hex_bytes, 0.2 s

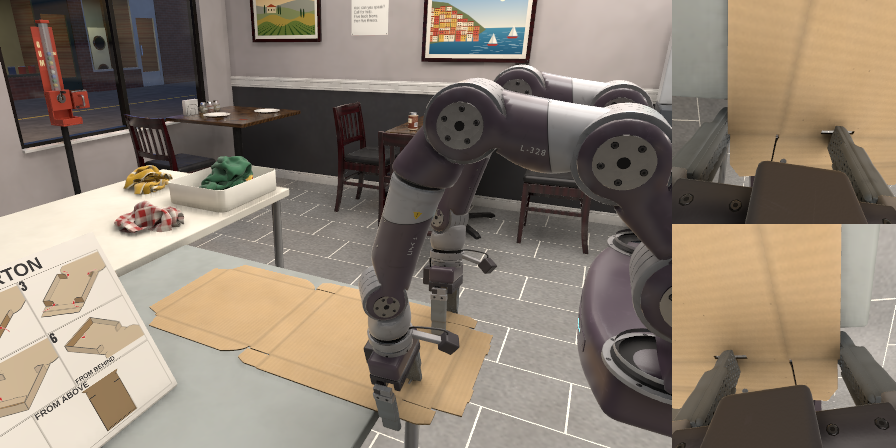R 226 558 879, -1 97 -24, 45 22 87, 94. L 106 558 651, 19 97 15, 45 -22 86, 94. Base. Camera 1344, 0 36 93, 100 1 0

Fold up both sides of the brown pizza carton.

7FC7FD7F77E98078050158038017FA8207F77F8000800800800
